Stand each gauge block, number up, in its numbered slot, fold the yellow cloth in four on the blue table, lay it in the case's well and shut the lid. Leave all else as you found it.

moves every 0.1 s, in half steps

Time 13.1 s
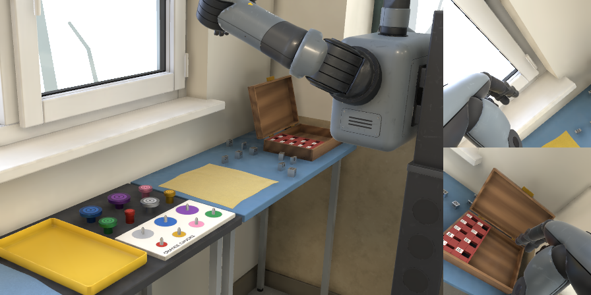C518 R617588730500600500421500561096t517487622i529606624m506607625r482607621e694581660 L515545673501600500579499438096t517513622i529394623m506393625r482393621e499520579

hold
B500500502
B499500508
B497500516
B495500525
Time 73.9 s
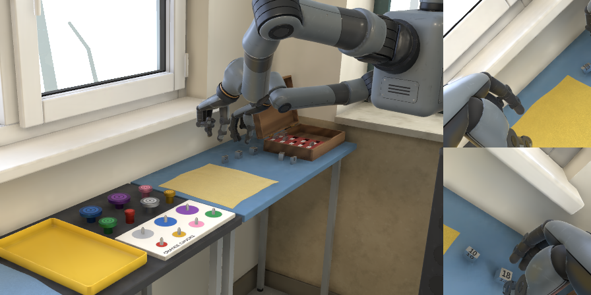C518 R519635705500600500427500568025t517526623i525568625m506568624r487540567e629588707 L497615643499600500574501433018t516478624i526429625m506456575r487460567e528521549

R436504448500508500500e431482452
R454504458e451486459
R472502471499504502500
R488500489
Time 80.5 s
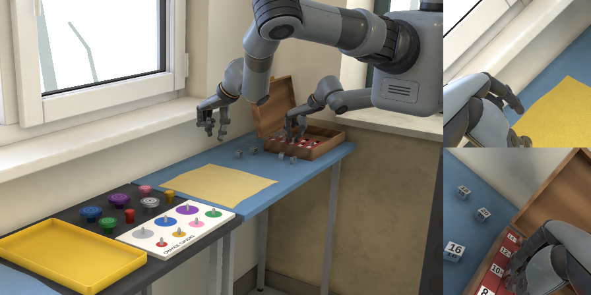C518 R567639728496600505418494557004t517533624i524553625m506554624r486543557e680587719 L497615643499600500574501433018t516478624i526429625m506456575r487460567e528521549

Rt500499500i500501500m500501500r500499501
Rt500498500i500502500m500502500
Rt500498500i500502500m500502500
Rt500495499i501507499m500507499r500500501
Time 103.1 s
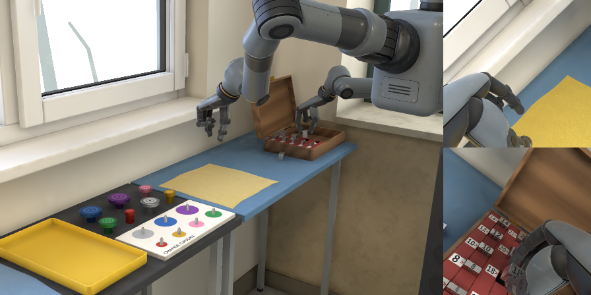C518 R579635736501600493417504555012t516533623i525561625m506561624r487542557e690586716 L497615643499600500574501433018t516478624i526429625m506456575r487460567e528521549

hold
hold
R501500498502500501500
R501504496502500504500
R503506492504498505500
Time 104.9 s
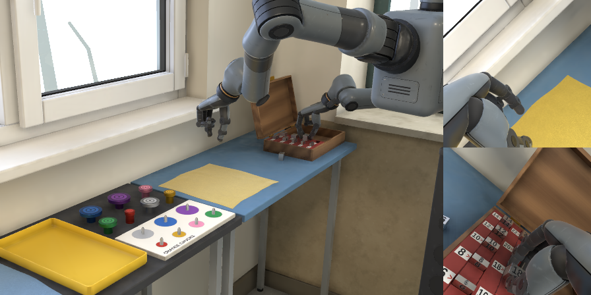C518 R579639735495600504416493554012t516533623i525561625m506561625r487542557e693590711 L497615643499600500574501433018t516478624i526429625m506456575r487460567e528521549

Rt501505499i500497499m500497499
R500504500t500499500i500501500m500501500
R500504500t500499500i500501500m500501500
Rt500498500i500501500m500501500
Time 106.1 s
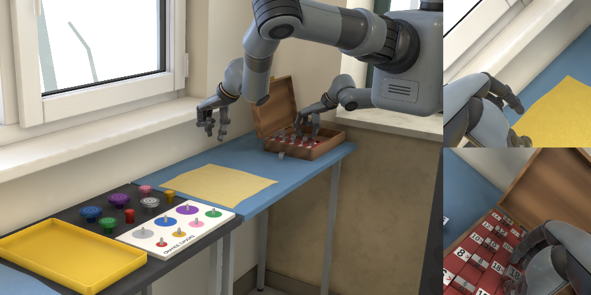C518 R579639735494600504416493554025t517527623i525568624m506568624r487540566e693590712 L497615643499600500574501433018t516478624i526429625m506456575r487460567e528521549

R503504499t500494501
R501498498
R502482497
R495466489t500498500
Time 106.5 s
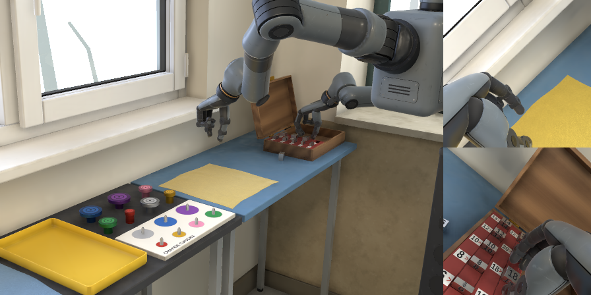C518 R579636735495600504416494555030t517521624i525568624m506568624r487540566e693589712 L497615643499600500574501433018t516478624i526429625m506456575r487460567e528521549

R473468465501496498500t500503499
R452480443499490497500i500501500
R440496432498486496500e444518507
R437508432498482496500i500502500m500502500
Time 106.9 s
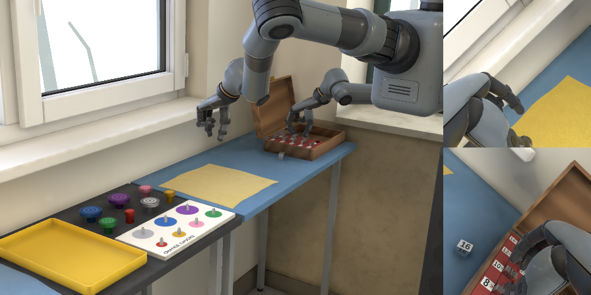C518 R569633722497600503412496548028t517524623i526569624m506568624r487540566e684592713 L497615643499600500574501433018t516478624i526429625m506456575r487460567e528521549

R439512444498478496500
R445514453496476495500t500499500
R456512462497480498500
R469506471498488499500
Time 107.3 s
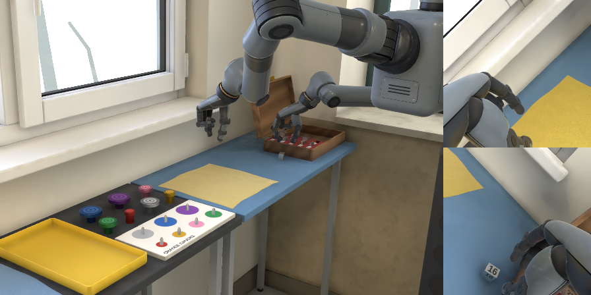C518 R559636713499600501406499534030t517524623i526570624m506570624r487540566e672594714 L497615643499600500574501433018t516478624i526429625m506456575r487460567e528521549

R485502483498494499500
R496500495
hold
hold
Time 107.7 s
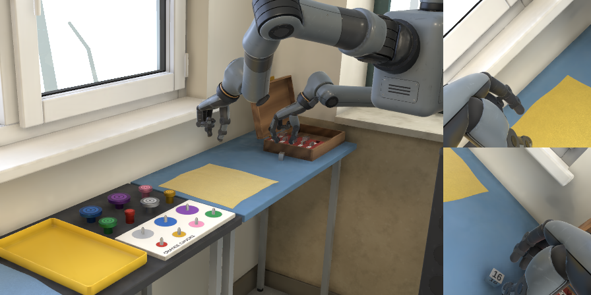C518 R557636711500600500405500532030t517523623i526570624m506570624r487540566e670594714 L497615643499600500574501433018t516478624i526429625m506456575r487460567e528521549

R498512496501500503500
R494526491t500501500i500499500m500499500
R494540488501500503500t500504500
R492546490502500504500t500502500
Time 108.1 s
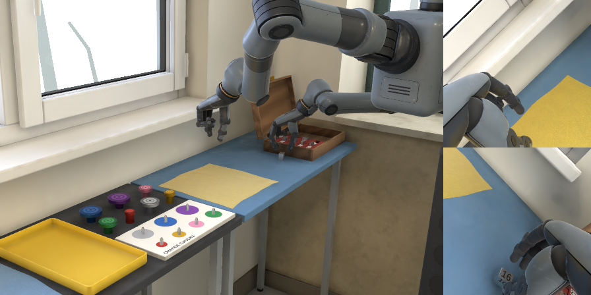C518 R555643709498600500405498532027t517525623i526569624m506569624r487540566e669596712 L497615643499600500574501433018t516478624i526429625m506456575r487460567e528521549

R496540492t500503500m500499500
R499530497t501511497i500495499m500494498r500500498
R500516500t500499500i500500501m500501500r500500501
Rt500506499i500497500m500497500r500500499
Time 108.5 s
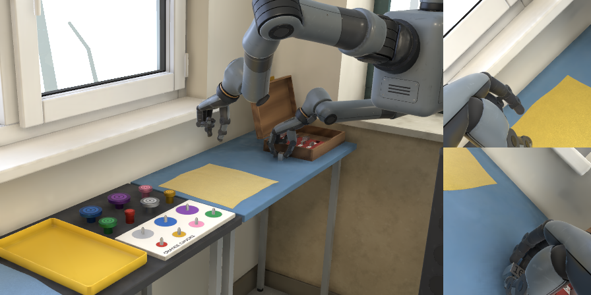C518 R555648709497600501405497532019t517531622i525567624m506566623r487540565e669598709 L497615643499600500574501433018t516478624i526429625m506456575r487460567e528521549

Rt501511497i500494499m500495499r500500497
Rm500493498r500500497
Rt499493502i500502501m500499501r500500502
Rt500500501i500498500m500499500r500500502
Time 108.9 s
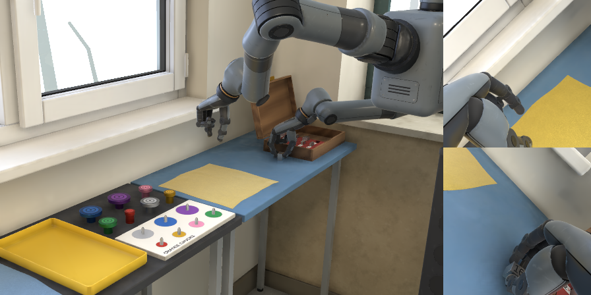C518 R555648709497600501405497532016t517533622i525566625m506564624r487540565e669598709 L497615643499600500574501433018t516478624i526429625m506456575r487460567e528521549

Rt501511497i499493498m500495498r500501499
R500496500t503523492i499487496m500489496r500500497
R502478501r500500497
R505458506i499488496m500489496r500500497
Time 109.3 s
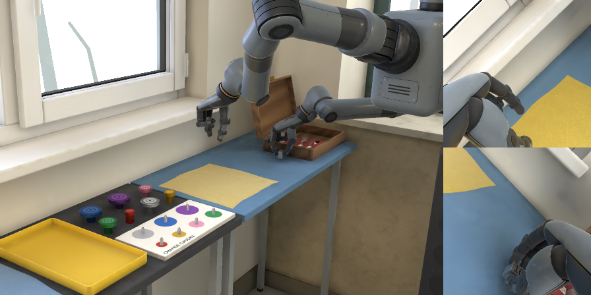C518 R555646709497600501405497532011t517536622i525563624m506562624r487540563e670598710 L497615643499600500574501433018t516478624i526429625m506456575r487460567e528521549

R516438519500502500500t502520492r500500497e515476527
R532426532498504499500
R551432545497508498500r500501497
R566452553495512497500
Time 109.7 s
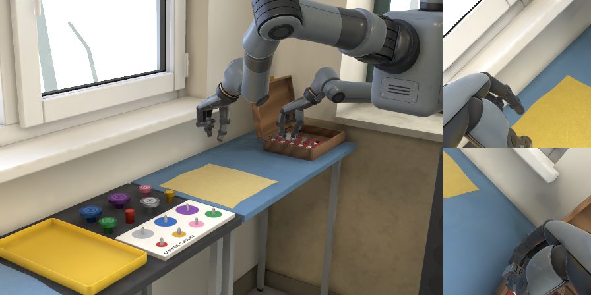C518 R564631717498600500407498536010t517535622i525563624m506562624r487541559e676592715 L497615643499600500574501433018t516478624i526429625m506456575r487460567e528521549

R575478557495516497500
R581500556493518495500r500501498
R582512550493522495500
R581516541493524495500
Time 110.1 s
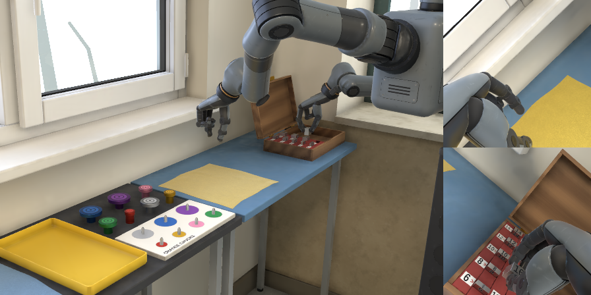C518 R579630727500600496412502548010t517536622i525563624m506562624r487542557e692586715 L497615643499600500574501433018t516478624i526429625m506456575r487460567e528521549

R558524525495516497500
R529528510497508498500
R511520502499504497500
hold
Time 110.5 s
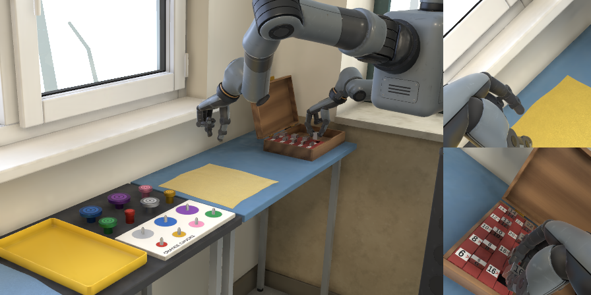C518 R588635730501600493417505555010t517536622i525563624m506562624r486542556e698585713 L497615643499600500574501433018t516478624i526429625m506456575r487460567e528521549

hold
hold
R500500500498500499500
R501502496495494494500e493486517
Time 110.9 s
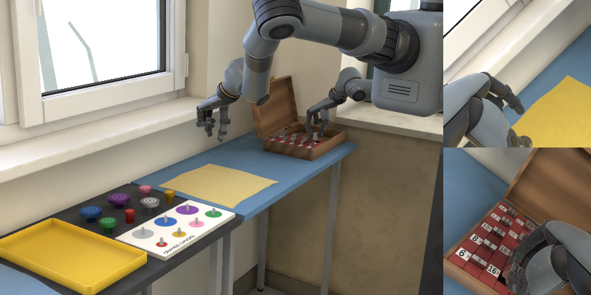C518 R588635730502600493417505555010t517536622i525563624m506562624r486542556e698585713 L497615643499600500574501433018t516478624i526429625m506456575r487460567e528521549

R502504494494486488500
R501504498495490489500
R500506500498496496500
R499506502
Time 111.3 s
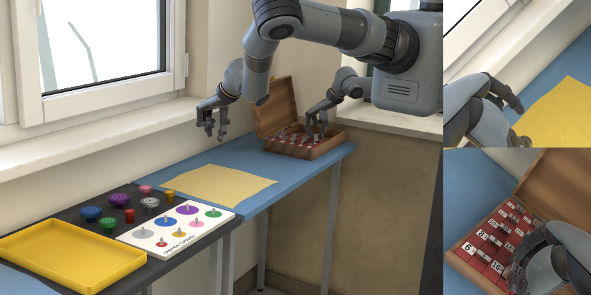C518 R588637729508599490414512549010t517536622i525563624m506562624r486542556e696583716 L497615643499600500574501433018t516478624i526429625m506456575r487460567e528521549

R501504503
R500504500505500503500
R502506497511502505500
R502508494511502505500
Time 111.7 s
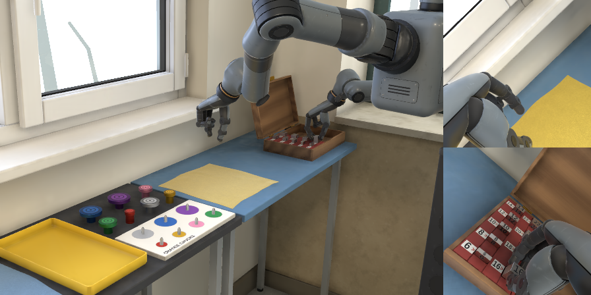C518 R588638729506600493414509550010t517536622i525563624m506562624r486542556e697584715 L497615643499600500574501433018t516478624i526429625m506456575r487460567e528521549

R502506494509500504500
R502506497506500502500
hold
hold
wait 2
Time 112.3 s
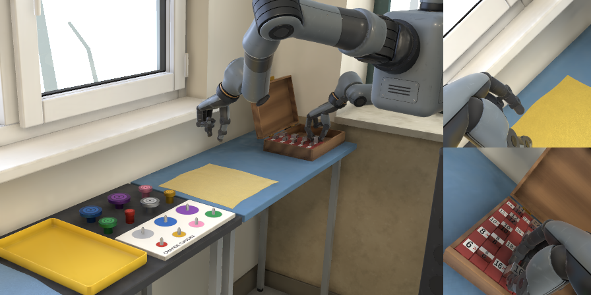C518 R588639729504600498414504550010t517536622i525563624m506562624r486542556e698585713 L497615643499600500574501433018t516478624i526429625m506456575r487460567e528521549

Le501508496
Le501518491
Le503522485
Le502522489
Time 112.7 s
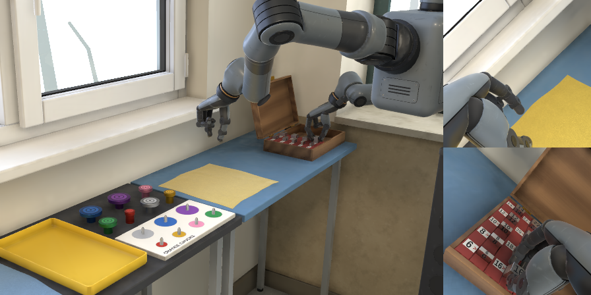C518 R588639729504600498414504550010t517536622i525563624m506562624r486542556e698585713 L497615643500600500574500433018t516478624i526429625m506456575r487460567e529524547

Le502520489
Le502520489
Le504522488
Le504524488
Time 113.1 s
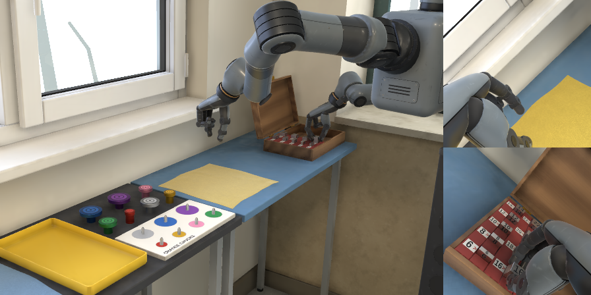C518 R588639729504600498414504550010t517536622i525563624m506562624r486542556e698585713 L497615643500600500574500433018t516478624i526429625m506456575r487460567e529529545

Le504524488
Le503524492
Le504528491
Le504526491
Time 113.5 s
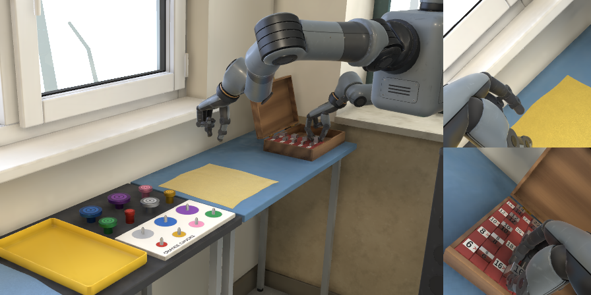C518 R588639729504600498414504550010t517536622i525563624m506562624r486542556e698585713 L497615643500600500574500433018t516478624i526429625m506456575r487460567e530535543

Le505530489
L499498502e505536489
Le507542490
Le508548491
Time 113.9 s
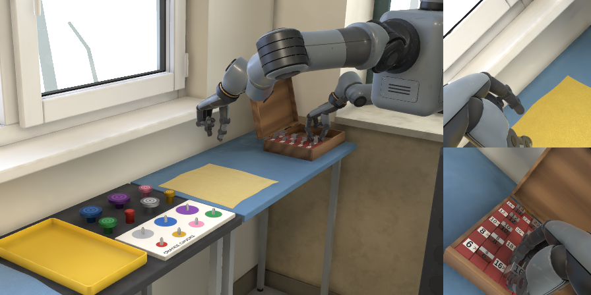C518 R588639729504600498414504550010t517536622i525563624m506562624r486542556e698585713 L497615643500600500574500433018t516478624i526429625m506456575r487460567e531542540

Le512554489
Le514556490
Le512550496
hold
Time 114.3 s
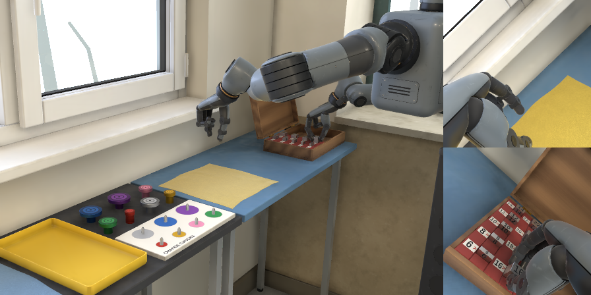C518 R588639729504600498414504550010t517536622i525563624m506562624r486542556e698585713 L497615643500600500574500433018t516478624i526429625m506456575r487460567e534553538

L500500500
hold
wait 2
Lt500502501i500497501m500500502
Lt500511501i501487502m500498515
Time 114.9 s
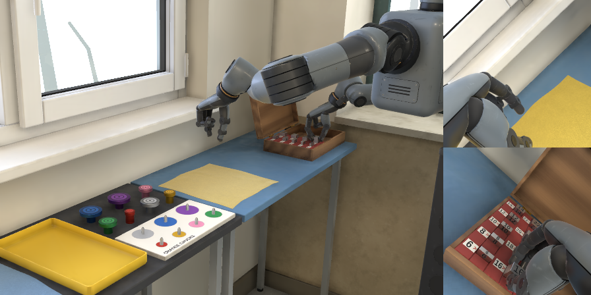C518 R588639729504600498414504550010t517536622i525563624m506562624r486542556e698585713 L497615643500600500574500433021t516479624i526427626m506456576r487460567e534554538

Lt500523501i502475501m500484536
Lt501529498i503473498m500453545
Lt501524497i502478496m500442532
Lm500458512
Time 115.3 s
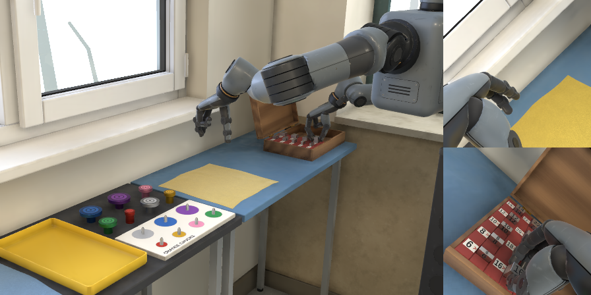C518 R588639729504600498414504550010t517536622i525563624m506562624r486542556e698585713 L497615643500600500574500433092t517510623i529397624m506407625r487460567e534554538

Lm500477500
hold
Rt503518493i499490497r500501500 Lt500499501i500501501m500498500
Rt501508497i500495499m500495498 L498506503500506500500m500501500
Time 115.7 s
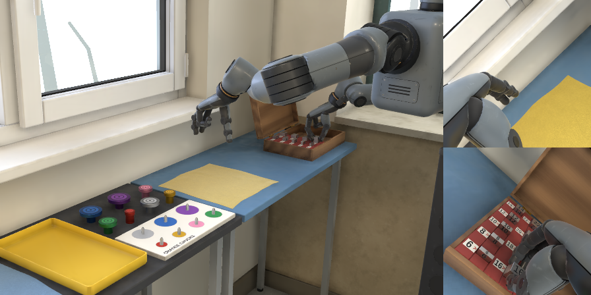C518 R588639729504600498414504550011t517535622i525563624m506562624r486543556e698585713 L497615643500600500574500433096t517512622i529394623m506394625r487460567e534554538

Rt500499500i500501500m500501500r500499500 L494514508500516500500i500505501
Rr500499500 L491520513500524500500t500495501i500501500m500501500
Rt500499500i500502500m500502500 L489522516500528500500t500490503i500501500m500504501r500500499
Rt500499500i500502500m500503500 L488524518500530500500t500496501i500500499m500504500r500500499
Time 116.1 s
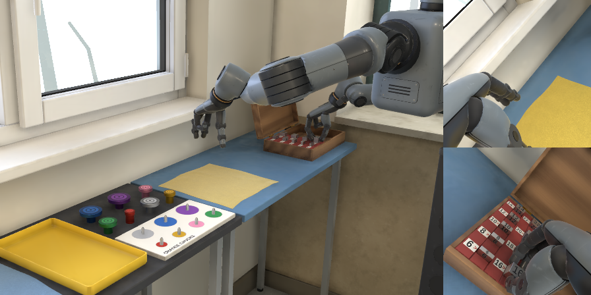C518 R588639729504600498414504550015t517533623i525565624m506563623r487542556e698585713 L495619646500600500560500420089t517505624i528402626m506397625r487460566e533555540

R500500500i500502500 L488526518500532500500t500497500i500501499m500505500r500501500
R497484498500498500500i500501500m500503501 L486526517500532500500t499500499i500499499m500504500r500500501
R492464494i500499500m500503501 L486526517500532500500t499497499i500499498m500505500
R476462471500492500500t500497500i500499500r500500502 L487526515500532500500t500495500i500502498m500505500
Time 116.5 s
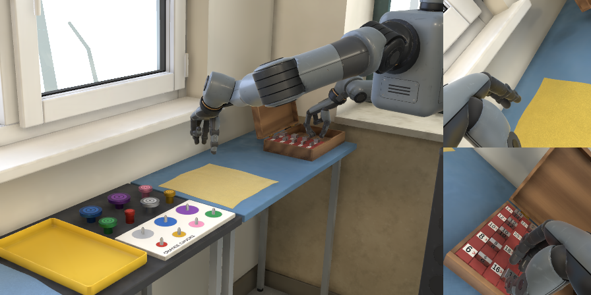C518 R587634728504600499413504549017t517532623i525566624m506566624r487542556e698584714 L493625650500600500538500408082t517502623i528405626m506403625r487460567e531556544

R456476438500486500500t500496500i500500501r500499505 L488526514500530500500t500495500i500504498m500504500
R441492416500482500500t500495501i500502501m500502501r500500506 L489526516500530500500t500495500i500501499m500505500
R436500410499480502500i500502500r500499505 L487526515500532500500t500496500i500504500m500505500
R438504411499480502500t500496501i500503500m500503501r500499505 L487526515500532500500t500495500i500505500m500505500
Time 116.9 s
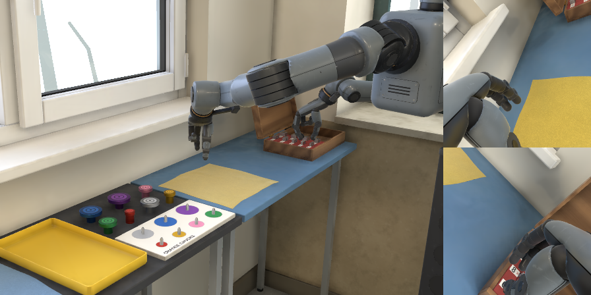C518 R574633709504600499407504536024t517527623i525567625m506567625r487541563e687590714 L490631653501600500515500401071t517497624i528410625m506409625r487460567e528558550

R440504410499480502500t500499500i500501500m500501500r500499504 L487526515499532502500t500495500m500505500
R440504410499478502500t500497500i500502500m500502500 L489524516499532502500t500495500i500504500m500505500
R439504409499476502500t500499500i500500499m500500499 L488524518500532500500t500495500i500505500m500505500
R438506411501476503500t500497500i500503500m500502500r500500501e426516490 L486526517500532500500t500495500m500505500
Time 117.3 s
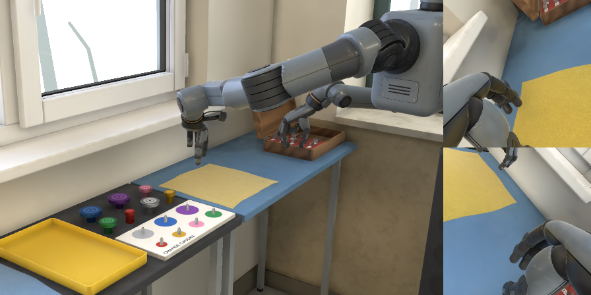C518 R563634692504600499403504522028t517525624i526569625m506569625r487540566e671597711 L488636657500600500494500400060t517491624i527415625m506414625r487460567e525563559

R439506412501476503500t500499500i500501500m500501500 L487526515500530500500t500496500i500505500m500505500
R440506410499474502500t500497500i500503500m500503500 L490522515500528500500t500496500i500505500m500505500
R440506410499472502500t500499500i500501500m500501500 L492516512499524502500t500495500i500503500r500500499
R440506410499470502500t500497500i500503500m500503500 L495510507499514502500t500501500i500501500m500501500
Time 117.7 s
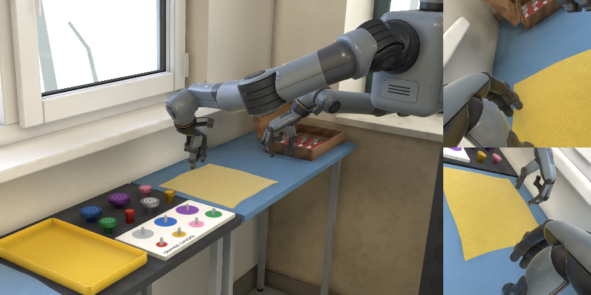C518 R547636670503600500400503500032t517522624i526571624m506571624r487540567e654599707 L485641660500600500471500404048t517485624i527421625m506420625r487460567e524567568

R440506410499468502500t500499500i500501500m500501500 L498504503t500498500i500502500m500502500
R441508413498466503500t500496500i500503500m500504500 Lt499500500i500501500m500501500
R443508417498464503500t500499500i500501500m500501500 Lt500499500
R450508424499464504500t500496500i500504500m500504500
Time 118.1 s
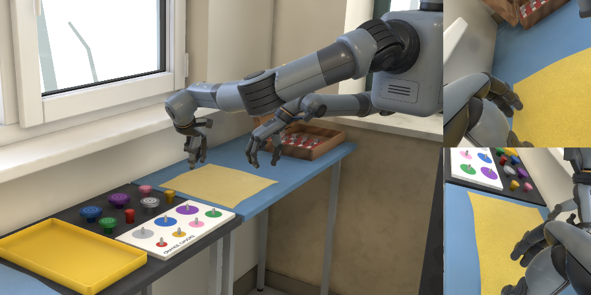C518 R535638651502600501404502473038t517520624i526574625m506574625r487540567e637597702 L485642660500600500471500404048t517486624i526422625m506421625r487460566e524568569

R453508431499464504500t500499500i500501500m500501500
R457508439498464503500t500496500i500504500m500504500
R463510445499464502500t500499500i500501500m500501500
R469508457499468502500t500496500i500503500m500503500
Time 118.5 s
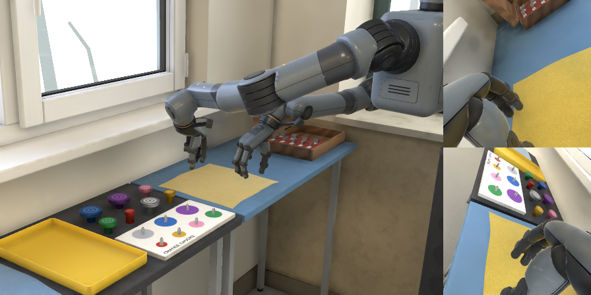C518 R526640638501600501414501448044t516517624i526577625m506577625r487540567e624592696 L485642660500600500471500404048t517485624i526422625m506421625r487460566e524568569

R476506469498474503500
R487504484498484503500
R496500495
hold
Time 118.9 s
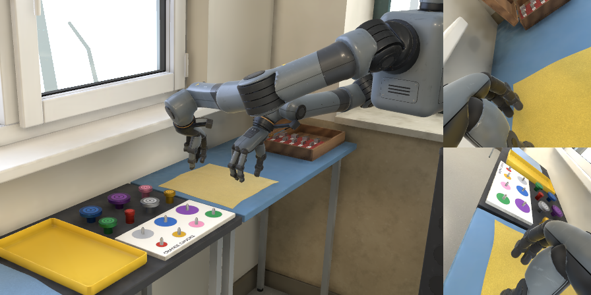C518 R523640635499600500420500440048t516514624i526579625m506579625r487540567e619590694 L485642660500600500471500404048t517485624i526422625m506421625r487460566e524568569

R500498500500500500500
R500500500
R498510496 L498512499
R495524489 L496526495500502500500
R494536488 L495536494
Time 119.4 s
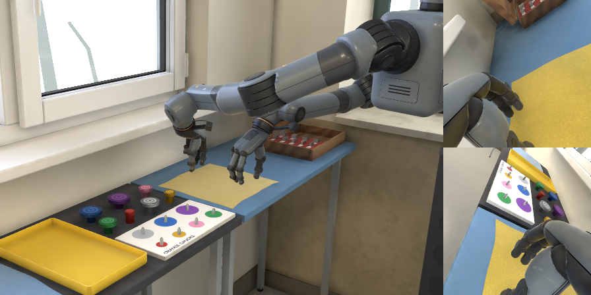C518 R522643634499600500420500440048t516514624i526579625m506579625r487540567e618590692 L485645660500600500470500405048t517485624i526422625m506421625r487460566e524569570

R496542492 L495540497
R498534496 L498534499
R499522497 L500522500
R500510500 Li500499500m500499500
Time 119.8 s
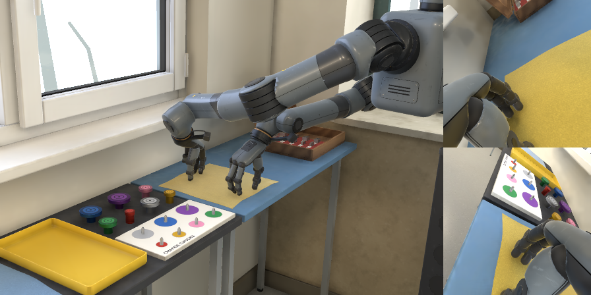C518 R521650632500600500420500440048t516514624i526579625m506579625r487540567e618591689 L484651660500600500470500405047t517486624i526422625m506422625r487460566e525572573

L501512498
R499506502t501500500
Lm500499500
Li500498500
R499506502499502497500
R499508502t502500500
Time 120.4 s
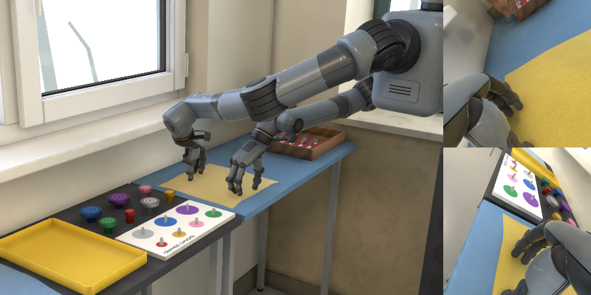C518 R522650632500600501420500440048t516514623i526579625m506579625r487540567e618591689 L484651660500600500470500405048t517486623i526422624m506421624r487460566e525572573

R499508502501500498500
Ri500501500
hold
Li500498501m500499501
Rt501501501
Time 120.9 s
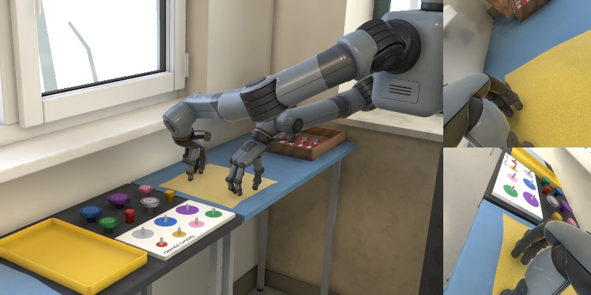C518 R522650632500600501420500440048t517514623i526578624m506579624r487540567e618591689 L484651660500600500470500405047t517486623i526422625m506421624r487460566e525572573

L498510499i500497501
Rt500502501i500500501m500499501 Lt500499500i500499500m500500501
R501510503t500505500i500495500m500495500 L500510500t500495500i500505500m500505500
hold
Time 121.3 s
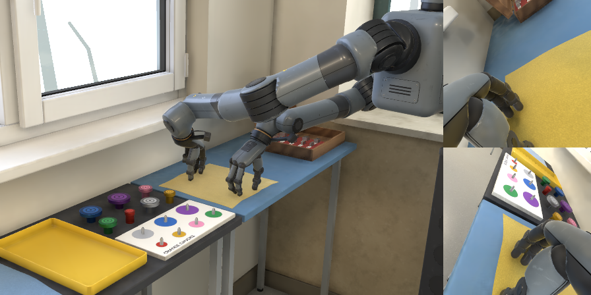C518 R522650632500600501420501440044t517516624i526577625m506576625r487540567e618591689 L484651660500600501470501405044t517484624i526423625m506424625r487460566e525572573

Rt500505500i499495500m500495500 Li500505500m500505500
R499510502t500505500i500495500m500495500 Lt500496500i499506500m500505500
Rt500505500i500495500m500495500 Lt500496500m500505500
Rt500506500i500495500m500495500 Lt500496500i499506500m500505500
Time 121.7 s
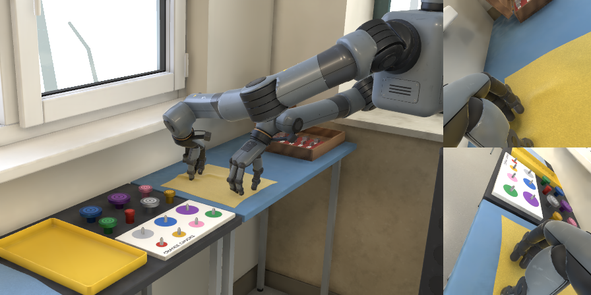C518 R522650632500600501420501440036t517518624i526571625m506571625r487540567e617591689 L484651660500600500470500405035t517481624i526429625m506430625r487460566e525572573

Ri500495500m500495500 Lt499495500i499506500m500505500
Rt500507499i500495500m500495500 Lt499495500i499506500m500506500
Rt500507499i499495500m500495500 Lt499495500i499506500m500506500
Rt501507500i499495500m500495500 Lt500494500i499506500m500506500
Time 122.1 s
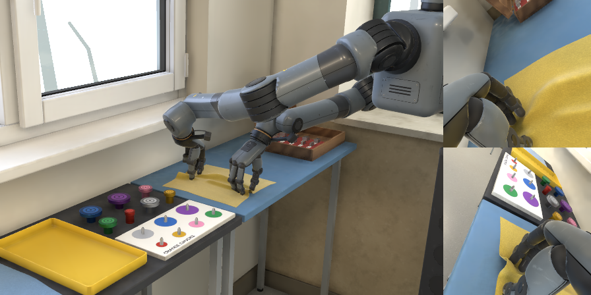C518 R521650632500600501420501440024t516525623i525566625m506564625r487540567e617591689 L484650660500600500470500405025t517478624i525435625m506437625r487460566e525572573

Ri499495500m500495500 Lt500494500i499506500m500506500
Rt500504500i499494500m500495500 Lt499493500i499506500m500506500
Rt500506500i499494500m500495500 Lt499493500i499507500m500506500
Rt500506500i499494500m500495500 Lt499492499i499507499m500506499
